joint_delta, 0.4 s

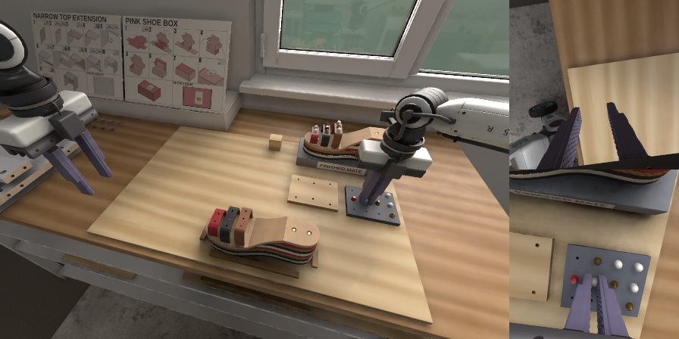R joints 96 34 -106 79 -83 78 47, 545 -209 35, 0 0 -100, -6 -100 0, 9. L joints 121 78 -110 111 99 -97 -61, 387 399 151, 0 0 -100, 100 -6 0, 40. Torso joints 268. Base. Camera 150 15 481, 70 13 -70, 19 -98 0

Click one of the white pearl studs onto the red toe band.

R528501513510515532508491
